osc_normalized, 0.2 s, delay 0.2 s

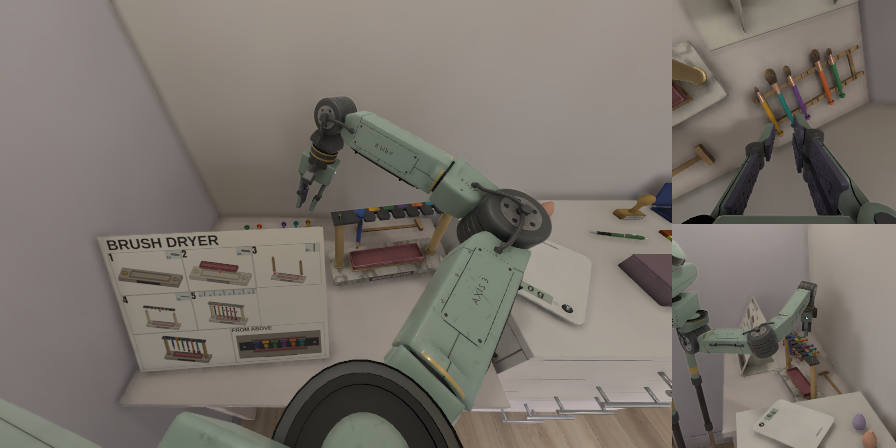R 681 237 163, -8 32 -95, 6 95 31, 22. Base. Camera 234 23 563, 68 20 -71, 28 -96 0

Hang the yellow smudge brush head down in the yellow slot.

[0.000, 0.000, -0.231, -0.171, -0.065, 0.239, 0.63, 0.000, 0.000, 0.000]
